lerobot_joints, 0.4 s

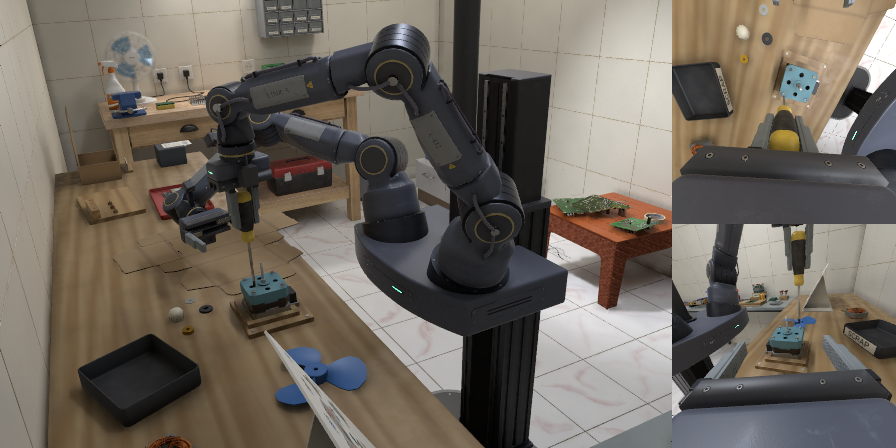R joints 47 63 36 73 20 93 57, 468 -208 131, -25 96 -7, 97 26 0, 110. L joints -29 40 10 77 -23 78 -34, 466 -25 240, -1 0 -100, -98 -19 0, 29. Torso joints 499. Base. Camera 727 977 640, -38 -84 -38, -90 43 -5
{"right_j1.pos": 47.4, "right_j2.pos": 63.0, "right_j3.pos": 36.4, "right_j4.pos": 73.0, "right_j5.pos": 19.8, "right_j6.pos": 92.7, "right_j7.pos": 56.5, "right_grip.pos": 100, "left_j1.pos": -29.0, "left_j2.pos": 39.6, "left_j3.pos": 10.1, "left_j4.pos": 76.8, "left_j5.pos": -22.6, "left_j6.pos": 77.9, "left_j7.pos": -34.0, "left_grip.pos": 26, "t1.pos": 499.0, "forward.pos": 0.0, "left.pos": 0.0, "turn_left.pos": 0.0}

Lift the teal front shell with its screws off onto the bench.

{"right_j1.pos": 47.4, "right_j2.pos": 63.0, "right_j3.pos": 36.4, "right_j4.pos": 73.0, "right_j5.pos": 19.8, "right_j6.pos": 92.7, "right_j7.pos": 56.5, "right_grip.pos": 100, "left_j1.pos": -22.4, "left_j2.pos": 40.6, "left_j3.pos": 21.0, "left_j4.pos": 77.3, "left_j5.pos": -29.1, "left_j6.pos": 79.5, "left_j7.pos": -81.0, "left_grip.pos": 0, "t1.pos": 499.0, "forward.pos": 0.0, "left.pos": -0.1, "turn_left.pos": 0.0}
